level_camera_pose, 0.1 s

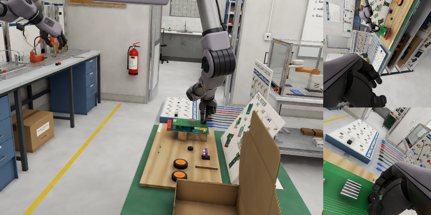R 233 483 1308, 0 100 -1, 30 1 95, 28, tips 15 25 124, 22 69 126, 5 68 125, -11 40 66, -27 38 59. L -476 166 1321, -9 76 64, -99 -11 -1, 24, tips 15 -27 124, 22 -66 125, 5 -67 125, -11 -40 66, -27 -38 59. Base. Camera 597, 2 31 95, 100 -6 0
R558621577500600499530501595028t500500500i500500500m500500500r500500500l500500500 L381542580491576564401489499024t500500500i500500500m500500500r500500500l500500500 B500500500

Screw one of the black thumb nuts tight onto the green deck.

R558621577500600500495500600028 L381542580490576564401489498025m500499500
